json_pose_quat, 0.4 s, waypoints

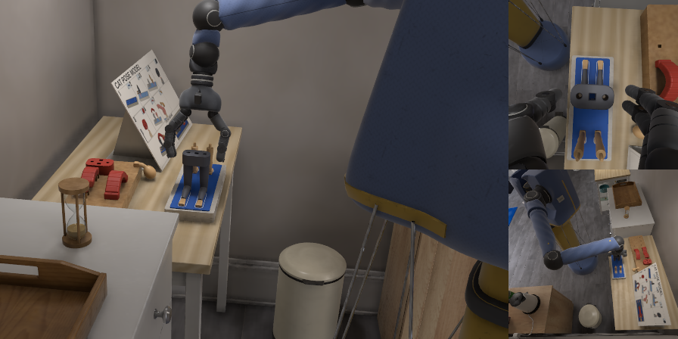R 733 -138 146, -18 30 -94, 86 50 0, 109, tips 0 -66 177, 15 65 178, -15 65 178. Base. Camera -240 1052 801, 50 -76 -41, -82 -57 6
{"arm": {"position": [0.733, -0.138, 0.146], "rotation": [0.155, -0.491, -0.853, -0.089], "gripper": 0.109, "thumb": [0.000, -0.066, 0.177], "index": [0.015, 0.065, 0.178], "middle": [-0.015, 0.065, 0.178]}, "base": [0.000, 0.000, 0.000]}

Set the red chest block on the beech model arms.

{"arm": {"position": [0.741, -0.136, 0.186], "gripper": 0.110, "thumb": [0.000, -0.067, 0.176]}}
